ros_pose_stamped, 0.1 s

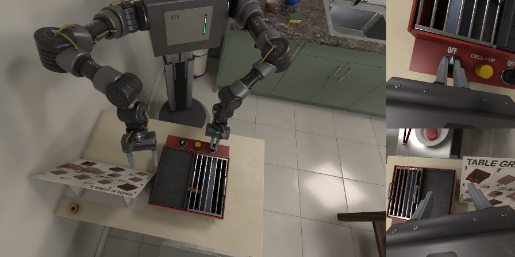R 680 -312 335, 56 -8 -82, -14 -99 0, 70. L 615 10 130, 44 -22 -87, -44 -90 0, 12. Base. Camera 902 -220 1027, -41 16 -90, 27 96 5
right_pose: {position: {x: 0.6796, y: -0.3120, z: 0.3350}, orientation: {x: 0.952, y: -0.066, z: 0.298, w: 0.020}}
right_gripper: {position: 0.0703}
left_pose: {position: {x: 0.6153, y: 0.0096, z: 0.1298}, orientation: {x: 0.943, y: -0.217, z: 0.247, w: 0.059}}
left_gripper: {position: 0.0122}
base: {forward: 0.0000, left: 0.0000, turn_left: 0.000}

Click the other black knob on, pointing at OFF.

right_pose: {position: {x: 0.6803, y: -0.3120, z: 0.3346}, orientation: {x: 0.952, y: -0.066, z: 0.297, w: 0.020}}
left_pose: {position: {x: 0.6155, y: 0.0094, z: 0.1247}, orientation: {x: 0.943, y: -0.217, z: 0.245, w: 0.059}}
left_gripper: {position: 0.0000}
base: {forward: 0.0000, left: 0.0000, turn_left: 0.001}
